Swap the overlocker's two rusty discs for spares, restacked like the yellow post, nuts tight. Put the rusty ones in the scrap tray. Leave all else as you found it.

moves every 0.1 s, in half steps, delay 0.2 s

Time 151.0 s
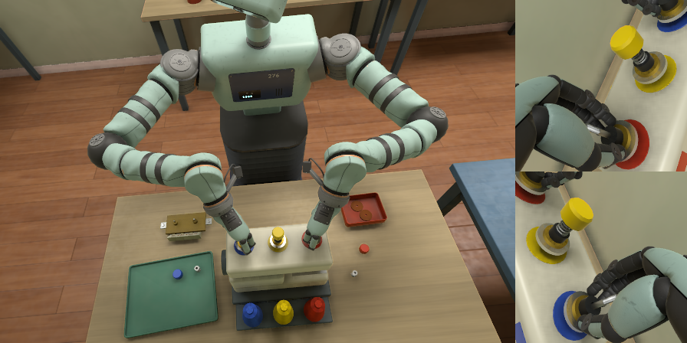C556 R480665312501600497555497417024t512521605i521558605m505558606e400635362 L523665314500600500544500590025t512480605i520443605m505442605e595637373

R500446502 L500448502
R498438502 L502440502500500500500
R484448502 L512450500
R466464500 L528466494
R438488498 L554492486
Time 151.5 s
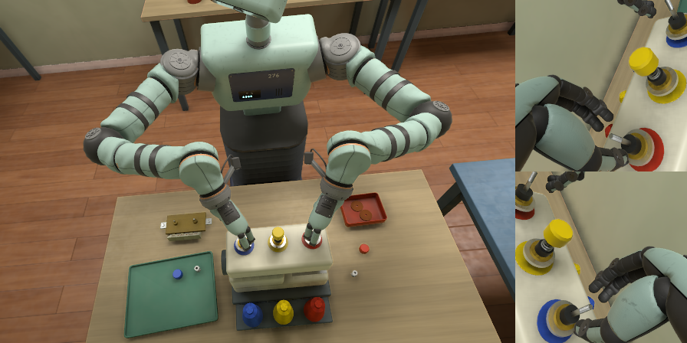C556 R479654312501600497555497417029t512519605i521560605m505561606e399627362 L523654314500600500545500589030t512482605i520440606m505440605e595630373

R414512498 L578516480
R406536498502502500500 L582542478e534542528
R412556500 L576562480
R424572500502500502500 L568578484
R436584500 L558586486
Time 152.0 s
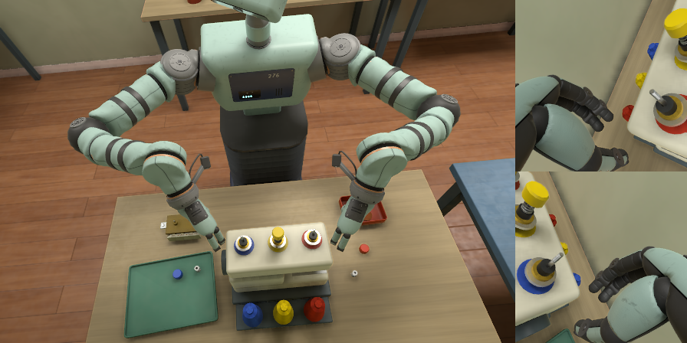C556 R459657311501600497555497416029t512519605i521560605m505561606e384631373 L541659309500600500545500589030t512482605i520440606m505440605e604636380

R448592500 L546592488
R458596500502500500500 L536596492
R468600500 L528598494
R476602500 L520600496
R484600502502500502500 L514598498
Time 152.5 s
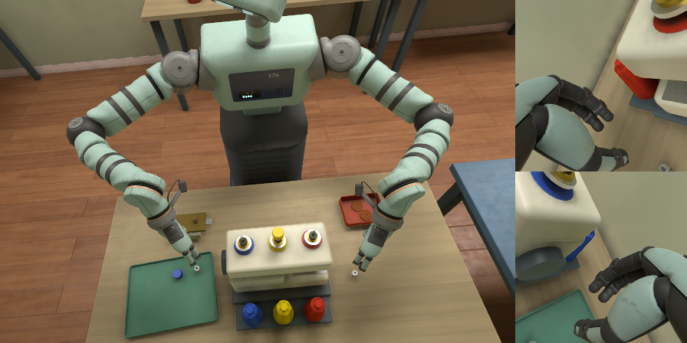C556 R444682311501600499555499416029t512519605i521560605m505561606e377642382 L554684306500600500545500589030t512482605i520440606m505440605e608650386

R490594502 L508592500
R496572502 L504570502
R500546502 L500546504
R500520504 L500522504
R500504504
